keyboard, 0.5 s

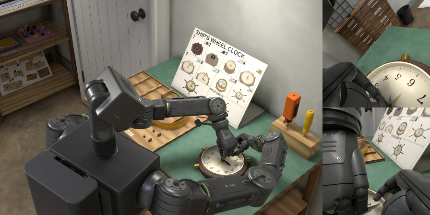R 268 1203 1230, -67 74 -4, -5 0 100, 21, tips 13 16 104, 12 63 105, 5 37 62, -8 34 56, -18 33 50. L 229 1204 1195, 0 100 0, -49 0 87, 0, tips 13 -34 103, 14 -42 104, 6 -37 55, -8 -35 49, -18 -34 45. Base. Camera 2054, 0 63 78, 100 1 0

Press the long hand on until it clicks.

R> d3 f4 s4 x1
